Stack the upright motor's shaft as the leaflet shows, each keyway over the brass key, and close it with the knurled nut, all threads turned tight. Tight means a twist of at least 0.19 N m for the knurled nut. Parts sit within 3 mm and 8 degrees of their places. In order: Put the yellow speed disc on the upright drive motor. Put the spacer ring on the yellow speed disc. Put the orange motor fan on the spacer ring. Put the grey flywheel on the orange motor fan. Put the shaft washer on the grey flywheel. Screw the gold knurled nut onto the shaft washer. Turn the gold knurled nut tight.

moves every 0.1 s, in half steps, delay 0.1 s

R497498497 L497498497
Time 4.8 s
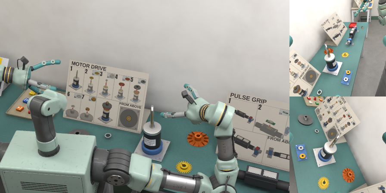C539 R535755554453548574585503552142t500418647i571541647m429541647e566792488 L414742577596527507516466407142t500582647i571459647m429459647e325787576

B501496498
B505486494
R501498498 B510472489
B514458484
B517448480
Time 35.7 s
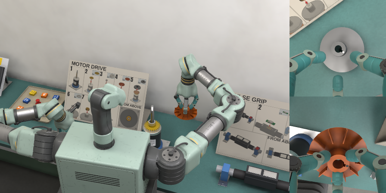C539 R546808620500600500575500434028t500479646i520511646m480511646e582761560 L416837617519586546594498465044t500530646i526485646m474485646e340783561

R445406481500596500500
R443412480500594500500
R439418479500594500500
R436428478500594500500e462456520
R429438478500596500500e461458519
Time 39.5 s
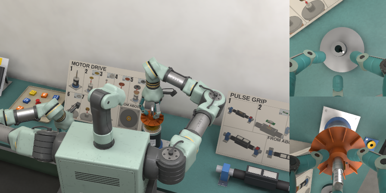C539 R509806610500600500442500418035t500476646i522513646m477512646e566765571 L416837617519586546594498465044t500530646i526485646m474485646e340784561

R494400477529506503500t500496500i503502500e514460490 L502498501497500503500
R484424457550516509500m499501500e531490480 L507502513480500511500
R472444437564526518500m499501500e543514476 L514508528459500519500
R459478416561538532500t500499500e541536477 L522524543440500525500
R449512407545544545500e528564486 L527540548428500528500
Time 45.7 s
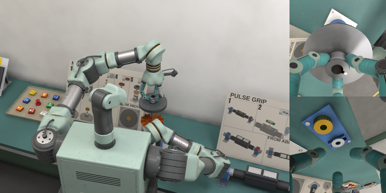C539 R485843578454586523412459478044t500470646i526515646m474515646e572821543 L509787610500600500564500423028t500521645i519489646m481489646e442745600

L495552496
L496562499
L497564497
L497556497
L497542495
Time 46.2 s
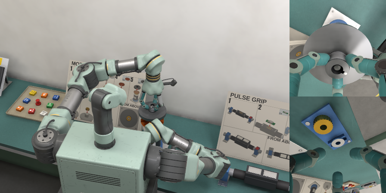C539 R485843578454586523412459478044t500470646i526515646m474515646e572821543 L509801610499600501564501423028t500521645i519489646m481489646e441753601

L497522497
hold
hold
hold
hold
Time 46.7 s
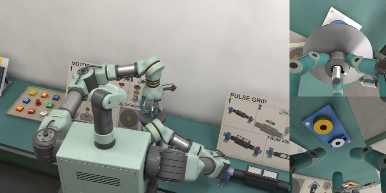C539 R485843578454586523412459478044t500470646i526515646m474515646e572821543 L509806610500600501564501423028t500522645i519489646m480489646e440758602

Rt500499500i501501500m499501500 L499496497t500484492i476513485m523513485
Lt500494498i491505496m509505496
L499494497t500501500i501500500m499500500
L497488497t500502500i502499500m499499500
L497470497t500503500i502499500m498499500
L497448497500498500500t500503500i503498500m497498500
L490428499504492495500
L481416500510484487500t500502500i503498500
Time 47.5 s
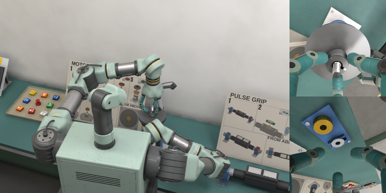C539 R485843578454586523412459478046t500469646i527516646m473515646e572821543 L509802610500600501564501424036t500525646i523487647m477487646e440755602

L456420505518464474500t500502500m498499500e426492515
L434434511526444462500t500503501
L411458518527426454500
L399478523524414451500e361550515
L394496524515408450500e364550506
